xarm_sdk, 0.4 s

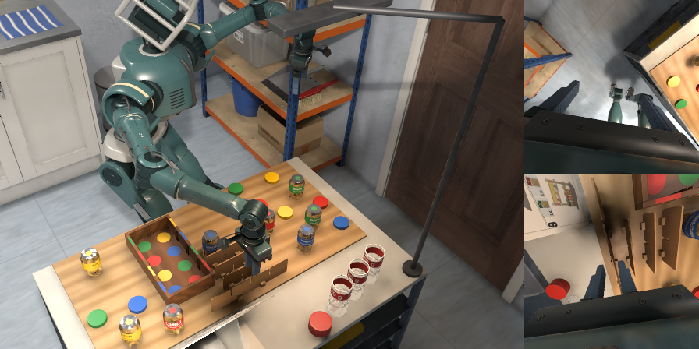R 554 -492 119, 1 0 -100, -81 58 0, 24. L 461 264 252, 0 0 -100, 0 -100 0, 110. Base. Camera 842 -1372 1292, -22 71 -67, 94 33 4
right.set_servo_cartesian([553.5, -492.0, 118.7, -179.9, 0.4, -125.4])
right.set_gripper_position(182)
left.set_servo_cartesian([461.0, 264.2, 252.4, 180.0, 0.0, 0.2])
left.set_gripper_position(850)
base.move(0.0, 0.0, 0.0)

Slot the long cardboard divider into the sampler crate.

right.set_servo_cartesian([551.0, -493.6, 82.7, -179.8, 0.3, -125.2])
left.set_servo_cartesian([461.0, 264.1, 252.4, 180.0, 0.0, 0.1])
base.move(-0.2, 0.1, 0.0)
